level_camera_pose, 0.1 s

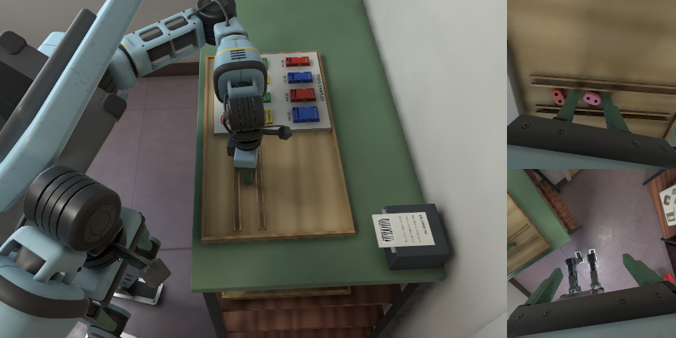R -191 596 225, 0 100 0, -27 0 -96, 110. L -28 883 608, 0 100 0, -10 0 -99, 43. Base. Camera 907, -2 82 57, 100 2 0
R452649306500600500473500404110 L493721402500600500490500401043 B500500500

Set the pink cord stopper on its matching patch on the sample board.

L493721402500600500490500401003
